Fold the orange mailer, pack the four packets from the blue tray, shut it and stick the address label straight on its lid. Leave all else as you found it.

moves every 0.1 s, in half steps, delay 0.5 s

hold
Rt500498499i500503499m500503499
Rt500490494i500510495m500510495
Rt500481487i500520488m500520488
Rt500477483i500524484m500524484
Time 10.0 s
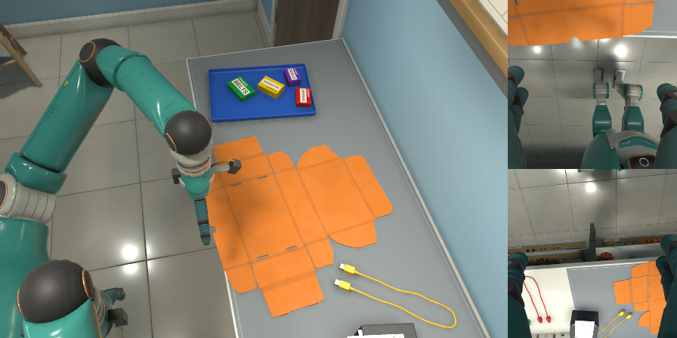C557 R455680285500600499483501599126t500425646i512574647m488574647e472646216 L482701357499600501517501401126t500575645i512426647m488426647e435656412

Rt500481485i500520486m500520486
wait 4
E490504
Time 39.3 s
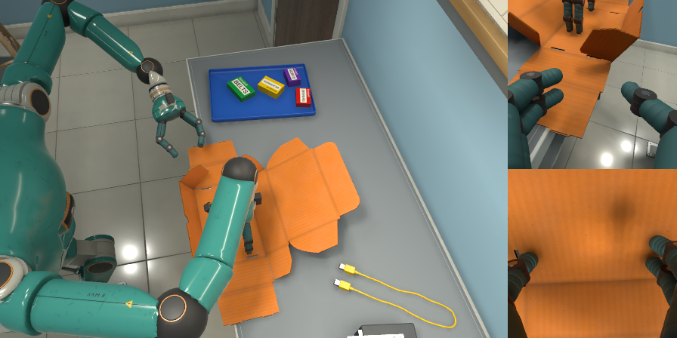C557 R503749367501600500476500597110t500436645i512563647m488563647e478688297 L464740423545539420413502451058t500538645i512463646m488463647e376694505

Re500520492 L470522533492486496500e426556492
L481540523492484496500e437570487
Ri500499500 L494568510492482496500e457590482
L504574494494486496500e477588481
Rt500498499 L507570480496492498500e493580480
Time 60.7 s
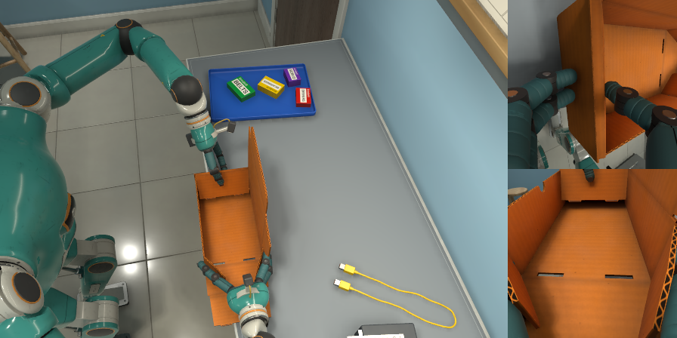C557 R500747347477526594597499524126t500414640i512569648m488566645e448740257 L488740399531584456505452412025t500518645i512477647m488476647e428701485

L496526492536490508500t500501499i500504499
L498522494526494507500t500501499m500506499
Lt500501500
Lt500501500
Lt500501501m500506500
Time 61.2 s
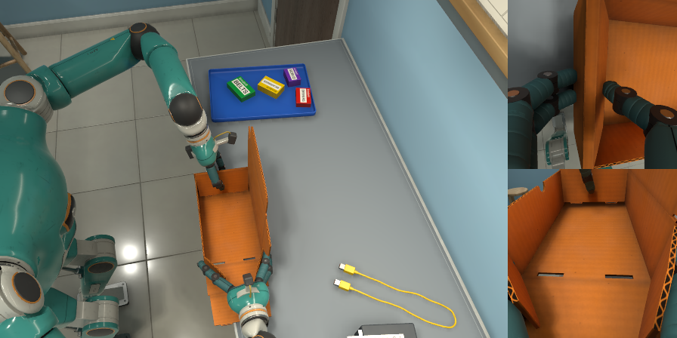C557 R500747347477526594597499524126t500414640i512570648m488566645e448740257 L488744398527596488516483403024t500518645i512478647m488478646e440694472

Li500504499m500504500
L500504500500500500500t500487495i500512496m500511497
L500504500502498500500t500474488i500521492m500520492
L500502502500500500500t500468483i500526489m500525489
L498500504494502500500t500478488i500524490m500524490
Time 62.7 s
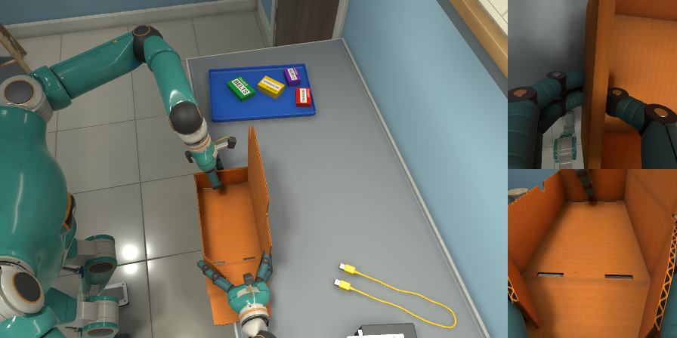C557 R500747347477526594597500524126t500414640i512570648m488566645e448740257 L487746400526596492517487402004t500507641i512487645m488486644e440695472

L500502502506498502500t500498500i500509497m500508497
Lt500500501i500509497
Lt500500501i500507498m500507498
Lt500500501i500505498m500505498
Li500504498m500504498
L500500498t500498500i500504499m500504499
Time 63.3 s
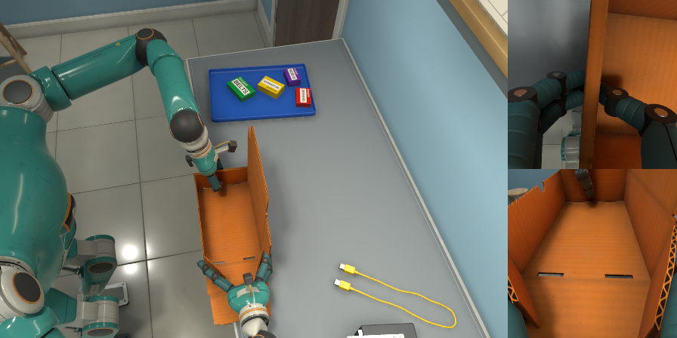C557 R500747347477526594597499524126t500414640i512570648m488566645e448740257 L487746400524597502519498402005t500508641i512487645m488486645e443693467

L500498496498502498500t500499500i500501500m500501500
L502498496496502498500t500500499i500499500m500499500
L504498496494502500500t500502500i500498500m500498500
L504498496494504500500t500503500i500498500m500498500e496494506
L504498496494504498500t500504500i500497500m500497500
L502496496494502498500t500508501i500496500m500496500
L502498496494502500500t500509501i500496500m500495500
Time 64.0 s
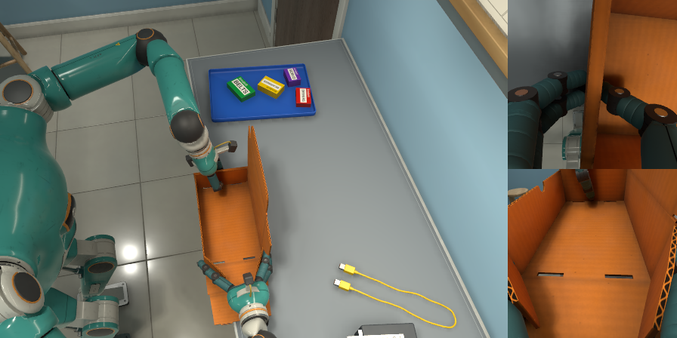C557 R500747347477526594597500524126t500414640i512570648m488566645e448740257 L487746400524597502519498402007t500511644i512487646m488486645e443693467

L504498496496504500500t500509501i500497500m500496500
L504498496496504500500t500507501m500497501
L504498496494502500500t500502500
L504498496494502498500t500490498i500508498m500506499
L504496498492504498500t500478492i500516495m500515495
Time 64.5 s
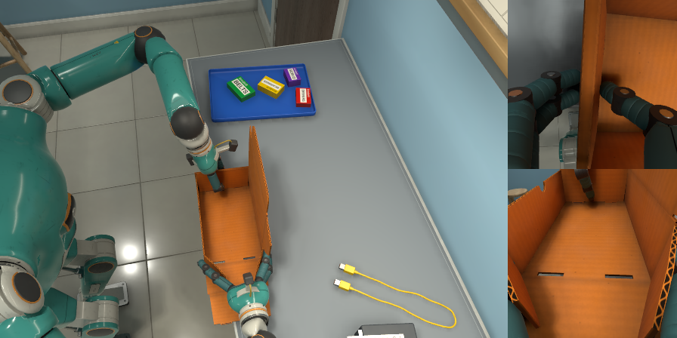C557 R500747347478526594597500523126t500414640i512570648m488566645e448740257 L488745399525597496516492402022t500518644i512479647m488478646e442693469

L502482500482506497500t500469486i500525491m500525491
L498470502470508495500t500478490i500524491
L498464502464510492500t500493498i500517495m500516495
L498466502462510492500t500502502i500510498m500509498
L498470502460510494500t500504502i500506499m500505499
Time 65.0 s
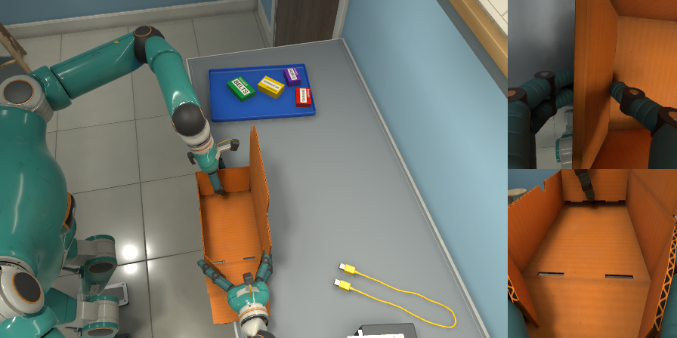C557 R500747347478526594597500523126t500414640i512570648m488566645e448740257 L488745398526596491514487402029t500522645i512476647m488475647e441694471

L498474504460510494500t500504502i500503500m500503500
L500478504462510492500t500504501i500502499m500502500
Ri500492502m500477503 L500484504460510492500t500501500i500502499m500502500
L500488506460510492500t500499499i500504499m500503499
L502492508460510492500t500497499i500506499m500505499
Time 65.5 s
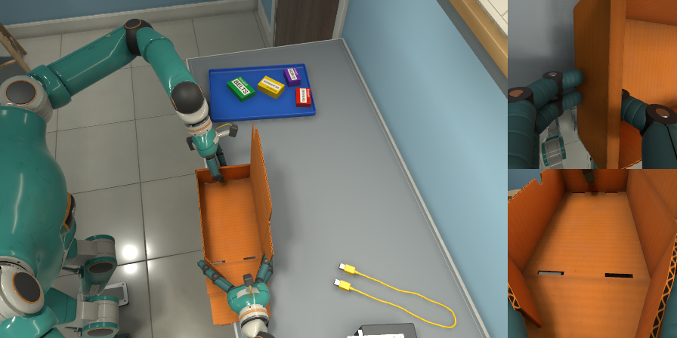C557 R500746347478525594597499523126t500414640i512571648m488566645e448740257 L488738399528589464506461408011t500511642i512484645m488482645e430698483

Ri500494502m500478503 L505500510460510494500i500507499
Rt500517508i500496502 L508508508460510494500t500495499
L510510506460510492500t500492497i500509498m500508498
Rt500516507m500479503 L510512504464510492500t500489497i500511498m500510498e482562497
Rt500516507i500492503m500478503 L508520500476506495500i500512497e490546496
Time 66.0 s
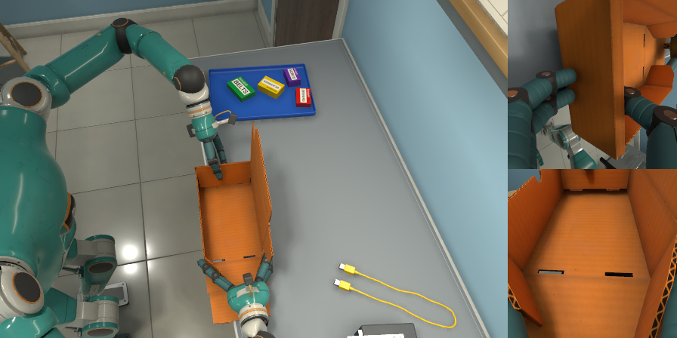C557 R500746347478525594597499523126t500414640i512569648m488566645e448740257 L488734400528570434495433426031t500523646i512476647m488474647e419706492

Rt500517507i500490503m500476503 L504524496488502497500
L500526494t500487496i500513497m500512498
L498528494t500487496
Ri500492503m500477504 L498530494t500489497i500511498m500511498
Rt500516507i500494502m500478504 L500530492
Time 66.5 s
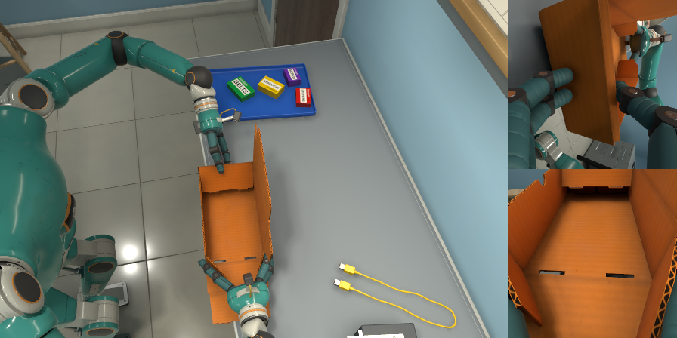C557 R500747347479526594598499522126t500416641i512572648m488568645e448740257 L490736403525544414486414451038t500527647i512473648m488471647e413720493

Ri500495502 L498528492
Rt500515506i500494502
L499522490t500483496i500507499m500506499
Ri500493502 Lt500481495i500508498m500507499
Lt500480495
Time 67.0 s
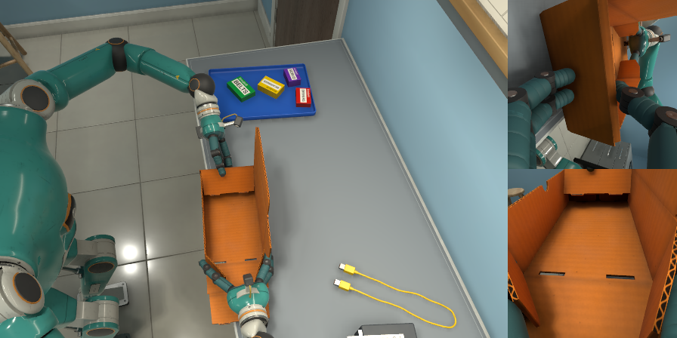C557 R500747347479527594598499522126t500416641i512571648m488568644e447740256 L490741403526542413485413454035t500528647i512477647m488475647e412723493

Lt500479494i500509497m500508498
L499520488502502504500t500478494m500509498
Ri500495502m500479504 L505514484514502507500i500510497
L509510480528500507500t500477493i500511497m500510498
L515504479534498506500t500477493
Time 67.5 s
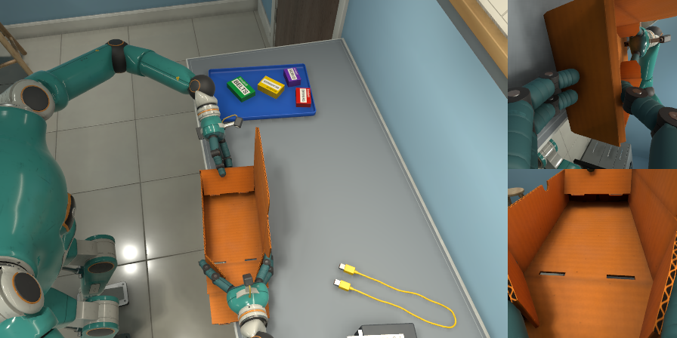C557 R500747347479527594598499521126t500416641i512571648m488568644e447740256 L490741403526541413484412454035t500531647i512479646m488478646e411724493

L515502479536498506500t500478493i500512497m500511497
Ri500492503m500477504 L511502481534496506500m500512497
Rt500515506i500490503 L507502484532494506500t500483494i500514496m500513496
L503504486532494506500t500490497i500512497m500510497
L501506486534492506500t500496499i500509498m500508498
Rt500514506i500492503 L499508488534492504500t500500501i500506499m500505499
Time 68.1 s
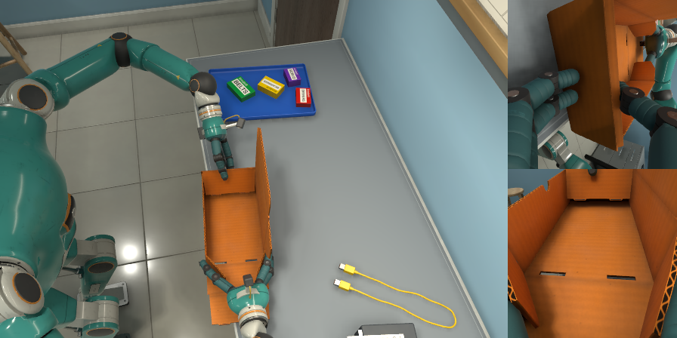C557 R501747346480527594598499521126t500417641i512572647m488569644e447740256 L492741401525559423488423437028t500523645i512479646m488477646e420713490

L499508488534492504500t500502501i500504499m500503499
Ri500494503m500478504 L499510488534492504500t500503501i500502500m500501500
L499512488534492504500t500503501i500501500
Ri500492503 L499514488534492506500m500500501
Rt500515507i500489504m500476504 L499516488536490506500t500501500
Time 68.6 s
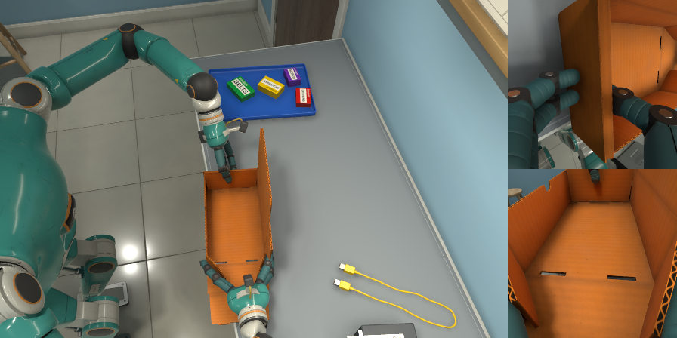C557 R501747346480527594598499520126t500417641i512572647m488569644e447740256 L493742400526582448496447415016t500513643i512480646m488480646e429702484

Ri500488504m500474504 L499520490536490504500t500501500
Rm500473504 L498522492532492504500i500503500
Ri500491503m500476504 L498516494520496503500
hold
Lt500501500m500503499
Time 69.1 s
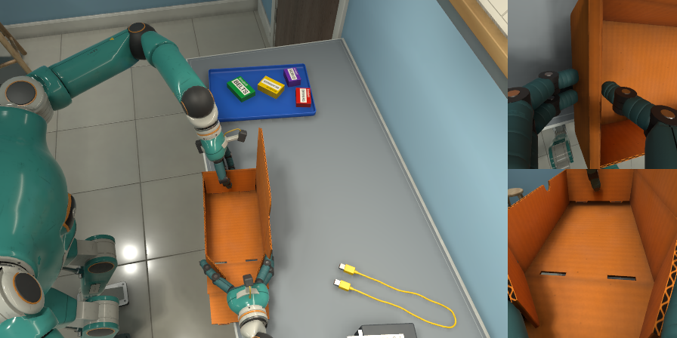C557 R500747347480527594598499521126t500417641i512573647m488569644e447740256 L493743399526594478505476403023t500518645i512479646m488478646e439695473

Ri500493502m500477503 L500508498502500500500
hold
Lt500497499i500506499m500504499
L498504500502498500500t500486495i500514496m500512497
Rt500515506i500495501m500479503 L498504502t500475489i500523492m500521493
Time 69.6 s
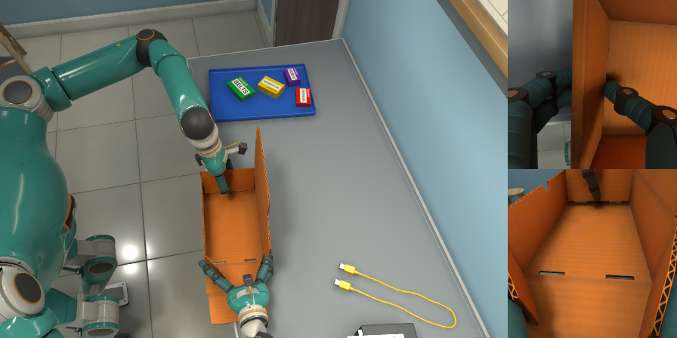C557 R500747347479526594598499522126t500416641i512571648m488567645e447740256 L493745398525597497509494401026t500519645i512476647m488476647e444693466

Ri500496501 L500502504500500500500t500474487i500526491m500524492
Rm500480503 L500498504494502500500t500482490i500525490m500523491
Rt500514506i500497501m500481503 L500496506488504499500t500487493i500524490m500522491e485500523
Ri500498501m500482503 L500498508486504497500t500486492i500524490m500522491
L500500506490502498500t500484491
